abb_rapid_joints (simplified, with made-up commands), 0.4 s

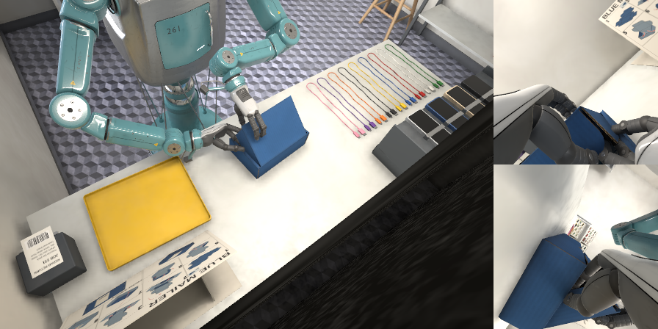R joints 60 43 -92 94 37 22 -61, 529 -45 83, 86 47 -18, -46 88 10, 0, tips 15 37 123, 21 49 125, 5 52 122. L joints 63 12 -78 108 -4 -95 76, 529 -14 139, 39 1 -92, -92 2 -39, 61, tips 15 -4 124, 21 -81 125, 4 -80 125. Torso joints 266. Base. Camera 928 -398 890, -36 34 -87, 61 79 6
T_ROB_R: MoveAbsJ [60.3,43.2,-91.7,93.8,37.4,21.7,-60.9], v10, fine, tool0;
T_ROB_R: g_MoveTo 0.0;
T_ROB_R: Set_thumb [15.2,36.7,123.4];
T_ROB_R: Set_index [20.9,48.6,125.0];
T_ROB_R: Set_middle [4.6,52.4,121.5];
T_ROB_L: MoveAbsJ [62.9,11.9,-77.9,107.8,-4.0,-94.6,76.5], v10, fine, tool0;
T_ROB_L: g_MoveTo 61.5;
T_ROB_L: Set_thumb [14.8,-4.2,123.6];
T_ROB_L: Set_index [21.0,-81.1,124.9];
T_ROB_L: Set_middle [3.9,-80.3,124.9];
Set_torso [266.0];
Set_base [0.0,0.0,0.0];

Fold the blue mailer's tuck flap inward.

T_ROB_R: MoveAbsJ [60.7,43.1,-92.3,93.5,37.2,22.0,-60.4], v10, fine, tool0;
T_ROB_R: Set_thumb [21.8,56.8,116.0];
T_ROB_R: Set_index [18.1,22.4,109.8];
T_ROB_R: Set_middle [4.7,48.5,119.2];
T_ROB_L: MoveAbsJ [63.7,12.0,-75.0,109.9,2.5,-96.3,72.3], v40, fine, tool0;
T_ROB_L: g_MoveTo 54.2;
T_ROB_L: Set_thumb [14.7,-11.3,124.2];
T_ROB_L: Set_index [21.4,-79.7,125.3];
T_ROB_L: Set_middle [4.0,-80.4,124.9];
Set_base [0.0,0.1,0.0];
